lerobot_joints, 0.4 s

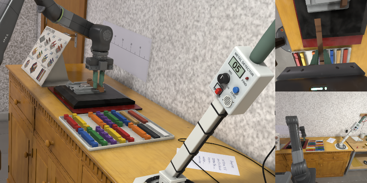R joints -18 40 72 0 69 -74, 608 104 126, 0 0 -100, 100 2 0, 15. Torso joints 443. Base. Camera -39 -1327 559, 49 83 -27, 87 -48 10
{"j1.pos": -17.5, "j2.pos": 39.6, "j3.pos": 71.7, "j4.pos": -0.3, "j5.pos": 68.7, "j6.pos": -73.6, "grip.pos": 14, "t1.pos": 443.5, "forward.pos": 0.0, "left.pos": 0.0, "turn_left.pos": 0.0}

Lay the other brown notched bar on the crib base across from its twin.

{"j1.pos": -29.1, "j2.pos": 42.8, "j3.pos": 66.9, "j4.pos": 0.1, "j5.pos": 70.2, "j6.pos": -62.1, "grip.pos": 8, "t1.pos": 443.5, "forward.pos": 0.0, "left.pos": 0.1, "turn_left.pos": 0.0}
